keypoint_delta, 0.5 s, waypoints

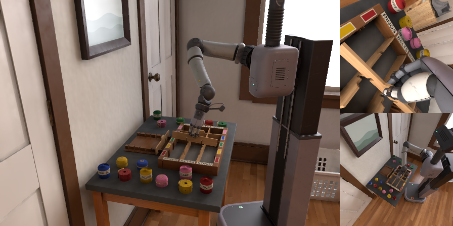R 111 579 1211, -12 96 24, -43 17 -89, 0, tips 12 30 106, 18 41 101, 4 45 105, -10 45 101. Base. Camera 679, -1 36 93, 100 2 0

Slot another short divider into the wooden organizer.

R498516499504502497509501505t503518494i498488493m500499499r500498499 B500500500
